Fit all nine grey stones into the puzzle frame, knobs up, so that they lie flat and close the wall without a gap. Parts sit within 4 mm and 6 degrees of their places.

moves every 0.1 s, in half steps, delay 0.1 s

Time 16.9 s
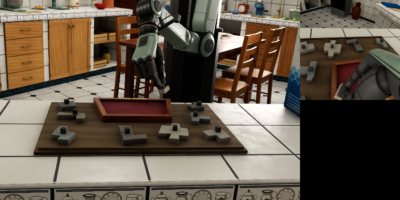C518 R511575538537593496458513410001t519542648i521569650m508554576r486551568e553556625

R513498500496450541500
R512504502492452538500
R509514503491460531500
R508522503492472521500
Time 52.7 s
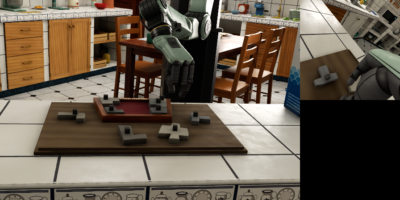C518 R526575513501600500568500426014t519533649i521579650m508553590r487548580e544535605

R556522497500428500500
R548516498500438500500
R537512499500452500500
R526510499500468500500
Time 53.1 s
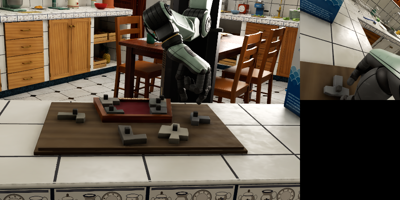C518 R536579512500600500592500462014t519533649i521579650m508553590r487548580e543532597

R515510499501480498500
R508506501
R502500501500498500500
hold
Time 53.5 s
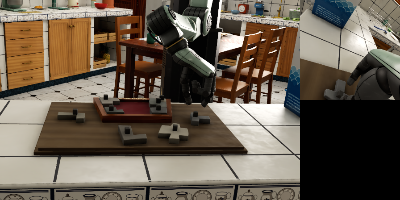C518 R539581512500600500597500474014t519533649i521579650m508553590r487548580e543530593

hold
R500522500t500503500i500499500
R500540500t500506500i500496500
R500536500
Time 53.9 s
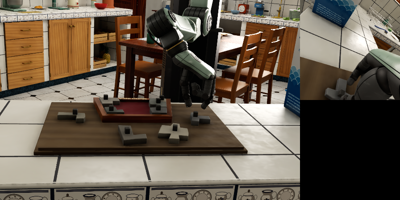C518 R539584513500600500597500474013t519534649i521579650m508553590r487548580e543530593

R501524498t500505500i500496500
R500514500t500505500i500496500
R500506500t500505500i500496500
R500504500t500505500i501496500
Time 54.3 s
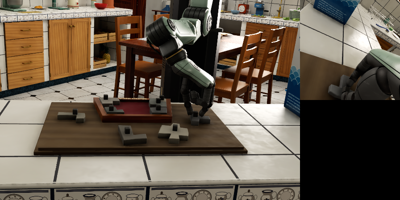C518 R539589512500600500597500474004t519541649i521574650m508553590r487548580e543530593

Rt500500499i501495500
Rt500503499i500498500
Rt501507498i501494498m500500497r500500498
Rt501512497i501492497m500499496r500500496
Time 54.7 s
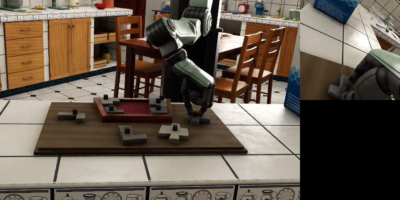C518 R539589512500600500597500474002t519541649i521571650m508553590r487548580e543530593

hold
R501500503t501511497m500500496r500500496
R502492501t501510497m500500496r500500497
R500482500500502500500m500500496r500500497
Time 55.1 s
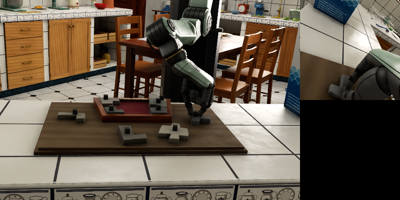C518 R539589513500600500597500474000t519543649i521571650m508553584r487549574e543530594

R494468500500508500500m500500496r500501497
R487460501500518500500t501508498m500500496r500501497
R475456504500534500500i501493498m500500496r500501497
R464456506500548500500m500500497r500501497
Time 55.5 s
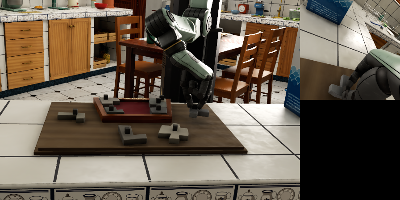C518 R536581513500600500592500460000t519543649i521572650m508553579r487550571e543532597

R451466505500564500500m500501497
R442478506500578500500r500501498
R437488509500584500500
R437496509497586501500
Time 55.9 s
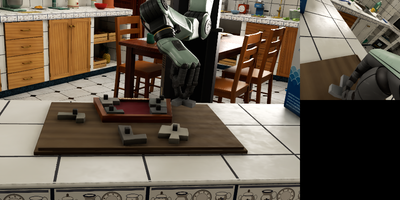C518 R525575514501600500562500422000t519543649i521572650m508553576r487551568e544535605

R438500507499586502500
R440500508499584502500
R442500506499580504500
R445502505499576504500
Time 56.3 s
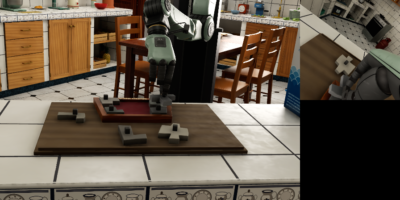C518 R511575516501600500501500400000t519543649i521572650m508554576r487551568e550538616

R447500506499574502500
R449500507501572503500
R447500504500570504500
R447500504500570504500
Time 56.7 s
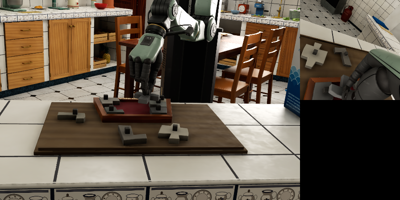C518 R498575518500600499442500419000t519543649i521572650m508554576r487551568e552539618

R449500505501572503500
R447500504501574503500
R445500505501576503500
R449504505501570503500
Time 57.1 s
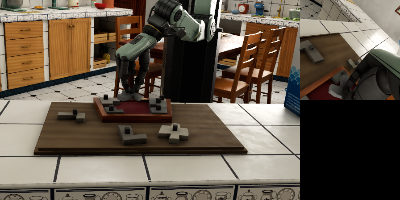C518 R487575519500600499410499457000t519543649i521572650m508554576r487551568e551538613

R456512503503558503500
R470520502504542501500
R482522502502528501500
R491516501502514501500
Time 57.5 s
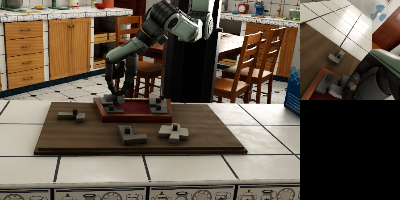C518 R479578520499600500400499495000t519543649i521572650m508554576r487551568e546534603

hold
hold
R502498501499500502500
hold
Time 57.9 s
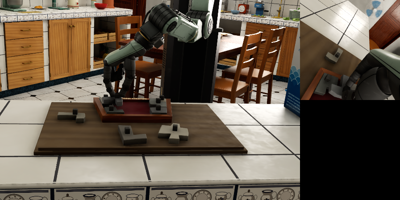C518 R478580520499600501400499499000t519543649i521572650m508554576r487551568e546534601

R502500501
R504502500
R506506500499500502500
R504508500
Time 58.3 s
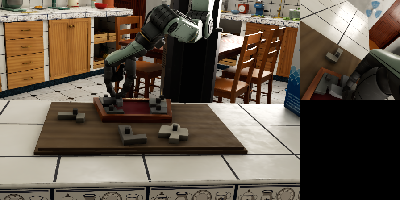C518 R479580520498600500400498499000t519543649i521572650m508554576r487551568e546534601

R502508501
R500508500
R500510500
R500510500
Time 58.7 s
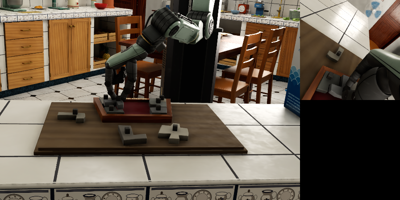C518 R479583520498600500400498499000t519543649i521572650m508554576r487551568e547534602

R499508502
R497508501
R496508500
R498506499
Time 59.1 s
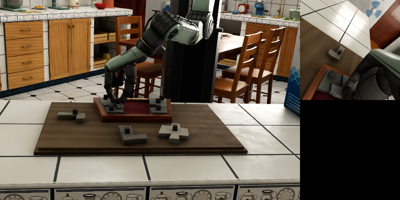C518 R479585520498600500400498499000t519543649i521572650m508554576r487551568e547534602

R500504500
R500502500
hold
hold
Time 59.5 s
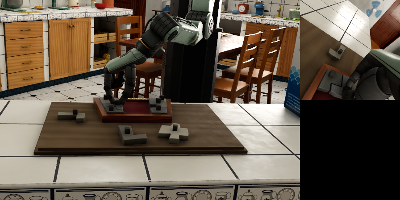C518 R478586520498600500400498499000t519543649i521572650m508554576r487551568e546534602

R500502500t501505499i501495499r500501500
Rt500501500i500499500r500501500
Rt500499500i500501500r500499500
R500496500r500499500
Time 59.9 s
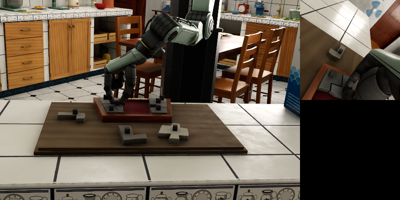C518 R478586520498600500400498499002t519542649i521573650m508553576r487551568e546534602

R500490500i500501500
R498482499t500499500i499501500
R491476495t500497500i499504500
R481474489503502499500t500491500i499507500m500501504r500499504
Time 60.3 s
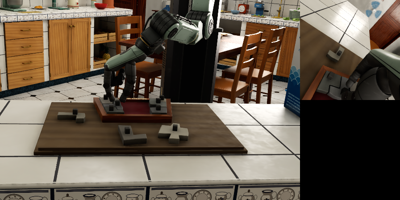C518 R478583520497600500400497499003t519541649i521574650m508553576r487551568e546534602

R460478477507504498500t500492500m500500505r500499506
R442484466509504499500i500503500m500497507r500497508
R434492461509506499500m499499507r500499507
R432496458509506499500m499501505r500500506
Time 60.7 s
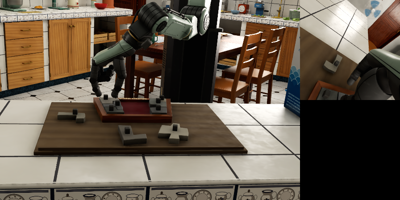C518 R466579513499600506400499503014t519533649i521580650m508551583r487548576e537527589

R432496460509506499500m500501505
R442500466506506500500m500500503r500500502
R449506471504506500500m500500502
R458508476504504500500m500500502
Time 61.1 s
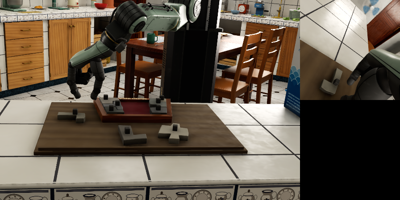C518 R454579506501599512400500507014t519533649i521580650m508552588r487549579e529517577

R471508481
R483508489502500501500
hold
hold
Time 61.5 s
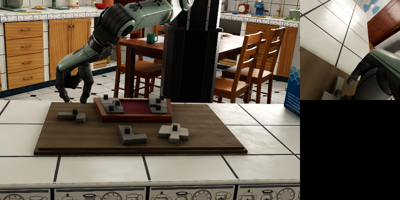C518 R448581503501599515400500508014t519533649i521580650m508552590r487548580e522506568

R502500501
hold
R501510498t500504500i500496500
R501528498t500506500i500494500
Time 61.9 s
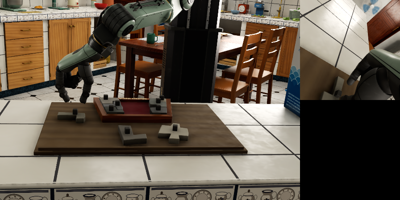C518 R448581503501599514400500508014t519533649i521580650m508552590r487548580e522506568

R500536500t500506500i500494500
R500530500498500499500t501506500i501494500
R500518500t501505500i501494500
R500510500t500505500i501494500
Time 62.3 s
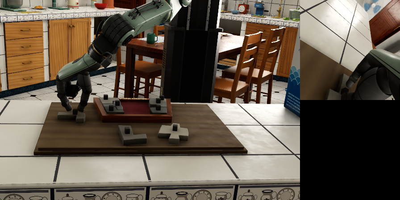C518 R448588503502599514400500508004t519540649i521573651m508552590r487548580e520503566

R500506500t500501499i500498499
R500504500t500505498i500495498m500500499r500500499
Rt501509497i501492497m500500496r500500497
Rt502512497i502490497r500500496
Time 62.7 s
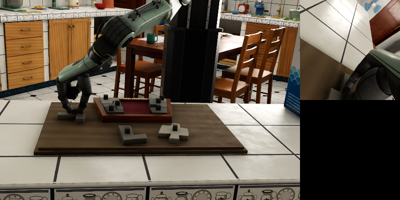C518 R448589503501599514400500508002t519541649i521570650m508553589r487548579e520502566

Rt501511497m500500496
Rm500500496r500500497
Ri501490497m500500496r500500497
R500498500t501509497i501491497m500500496r500500497
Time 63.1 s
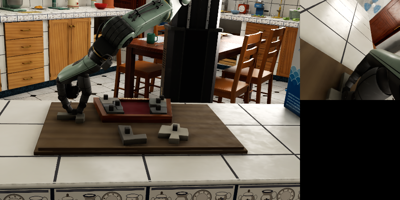C518 R448589503501599514400500508001t519542649i522570650m508553583r487548574e520502566

R500490500m500500496r500500497
R500478500500498500500i501492498m500500496r500501497
R504466501500490500500t501508498m500500497r500501497
R509462503500482500500m500501497r500501497
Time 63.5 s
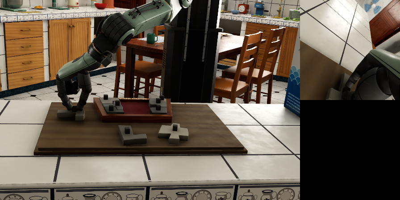C518 R448585502501599514400500505001t519542648i521570650m508553578r487549570e522507569

R516464504500474500500
R518468502500468500500m500501498r500501498
R520472503500462500500r500502499
R524478505500450500500
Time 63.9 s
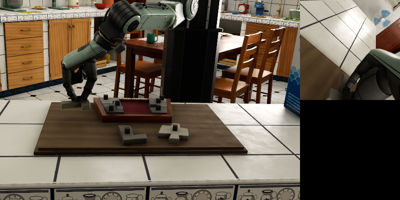C518 R451578503498599514401500485001t519542649i521570651m508554576r487550568e526515576

R528484506498440499500
R531488507498436499500
R532494505498436499500
R530500505498436499500
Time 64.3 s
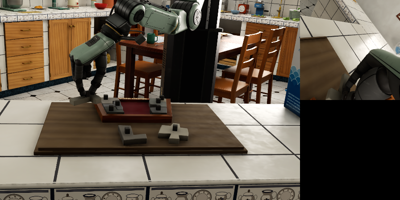C518 R458575504491599510422500438001t519542649i521570651m508554576r487552568e532527591

R530502505498436499500
R528500506498438499500
R528500504499438497500
R530500507501438498500
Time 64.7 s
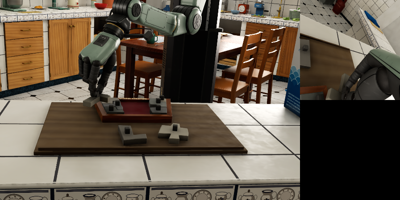C518 R464575505487599505455499411001t519542649i521570651m508554576r487552568e533530598

R530500507501436498500
R530502505499434497500
R530500505500432496500
R532500505501430496500
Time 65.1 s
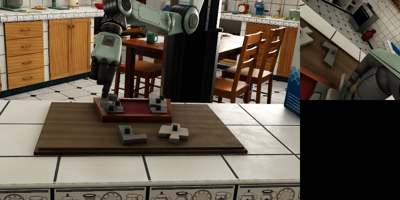C518 R471575506486599499504499400001t519542649i521570651m508554576r487552568e531530600

R534500506501424496500
R537500505501418496500
R538500506501416496500
R538500508501414496500
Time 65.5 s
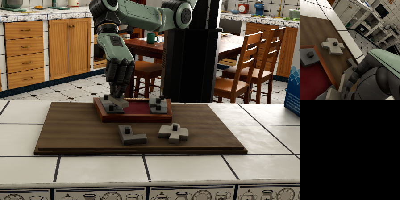C518 R480575507491599491566499425001t519542649i521570651m508554576r487552568e521523593

R538498506503414497500
R538498506503414497500
R537504505503424497500
R530510505503440497500
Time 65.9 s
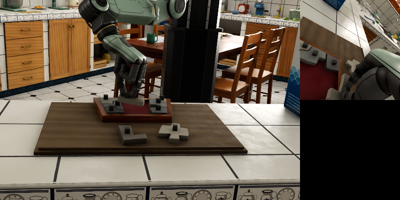C518 R488575508497599488596499472001t519542649i521570651m508554576r487552568e516515584

R522518504503456499500
R512520502503474499500
R506514502503488499500
hold
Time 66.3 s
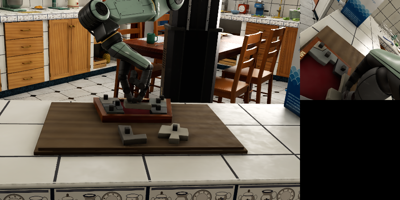C518 R492580509502599489600498501001t519542649i521570651m508554576r487552568e513507576

hold
hold
R499500502
R496504500501498498500
R493506502500498496500
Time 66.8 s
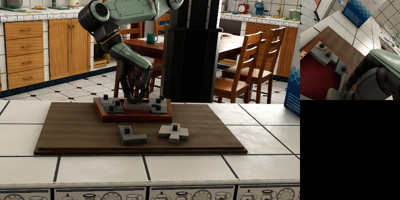C518 R492580509502599489600498502001t519542649i521570651m508554576r487552568e513506575

R496506500
R500508500501500498500
R502508501
R502508501
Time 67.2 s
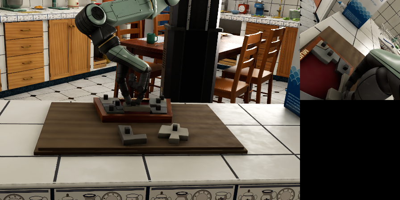C518 R491582509505599489600496503001t519542649i521570651m508554576r487552568e510502573

R500508500
R499508497
R499508497
R501506498499498502500
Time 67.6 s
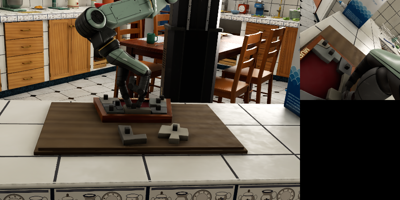C518 R491584509505599489600496502001t519542649i521570651m508554576r487552568e510501572

R501506498
R501506498500500500500
hold
hold
